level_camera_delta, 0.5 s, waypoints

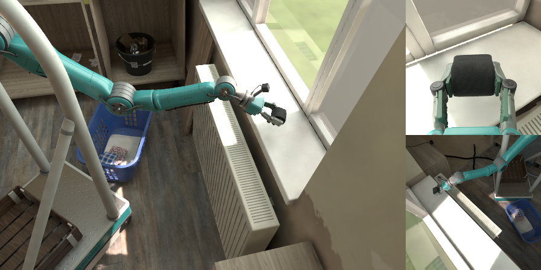R 329 831 781, 90 36 -23, -25 1 -97, 49. Camera 1813, 4 77 63, 100 -5 0

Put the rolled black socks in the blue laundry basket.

R323524565504488474492
